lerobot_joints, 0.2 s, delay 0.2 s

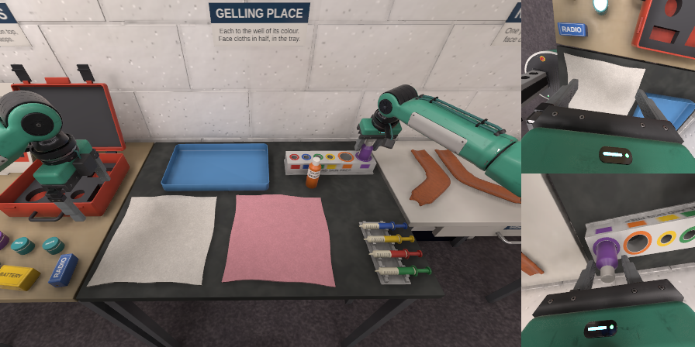R joints 78 43 -78 70 72 -75 27, 777 -360 890, 30 0 -95, -1 100 -1, 50. L joints 54 67 -42 115 84 -108 -48, 495 393 966, 0 0 -100, 100 1 0, 110. Torso joints 592. Base. Head 0 44. Camera 137 0 1386, 72 0 -70, 0 -100 0
{"right_j1.pos": 78.1, "right_j2.pos": 42.7, "right_j3.pos": -78.4, "right_j4.pos": 70.2, "right_j5.pos": 72.4, "right_j6.pos": -74.7, "right_j7.pos": 27.3, "right_grip.pos": 46, "left_j1.pos": 53.9, "left_j2.pos": 67.2, "left_j3.pos": -42.3, "left_j4.pos": 115.5, "left_j5.pos": 83.6, "left_j6.pos": -107.6, "left_j7.pos": -47.7, "left_grip.pos": 100, "t1.pos": 591.8, "forward.pos": 0.0, "left.pos": 0.0, "turn_left.pos": 0.0, "pan.pos": 0.1, "tilt.pos": 44.1}

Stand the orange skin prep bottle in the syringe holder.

{"right_j1.pos": 82.8, "right_j2.pos": 43.5, "right_j3.pos": -78.8, "right_j4.pos": 72.4, "right_j5.pos": 74.6, "right_j6.pos": -79.0, "right_j7.pos": 28.4, "right_grip.pos": 48, "left_j1.pos": 53.9, "left_j2.pos": 67.2, "left_j3.pos": -42.3, "left_j4.pos": 115.5, "left_j5.pos": 83.7, "left_j6.pos": -107.6, "left_j7.pos": -47.7, "left_grip.pos": 100, "t1.pos": 591.2, "forward.pos": 0.0, "left.pos": 0.0, "turn_left.pos": 0.0, "pan.pos": 0.1, "tilt.pos": 44.0}
